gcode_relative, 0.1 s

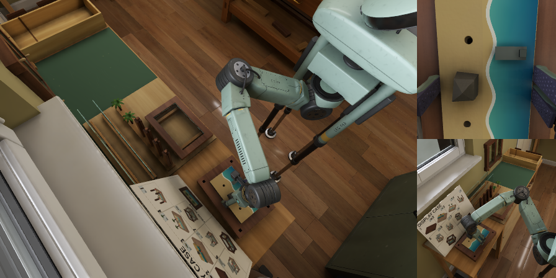R 658 57 44, -1 -21 -98, -100 6 0, 109. Base. Camera 878 69 894, -30 -27 -91, -76 64 7

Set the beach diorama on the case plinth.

G91 G1 X0.0 Y0.0 Z-0.5 A0.0 B0.0 C0.0 S119.7
